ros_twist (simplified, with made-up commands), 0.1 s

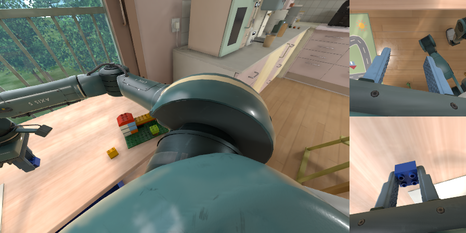R 559 -77 62, 13 17 -98, -81 59 0, 30. L 392 186 221, 0 0 -100, -66 -75 0, 54. Base. Head -71 45. Camera 56 -77 440, 23 -67 -71, -95 -32 0

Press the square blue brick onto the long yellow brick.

right_twist: {linear: {x: -0.133, y: -0.132, z: 0.059}, angular: {x: -0.16, y: 0.10, z: 0.00}}
right_gripper: {position: 0.000}
left_twist: {linear: {x: 0.000, y: 0.000, z: 0.000}, angular: {x: 0.00, y: 0.00, z: 0.00}}
left_gripper: {position: 0.054}
cmd_vel: {linear: {x: 0.000, y: 0.000}, angular: {z: 0.00}}
head: {pan: 0.00, tilt: 0.00}
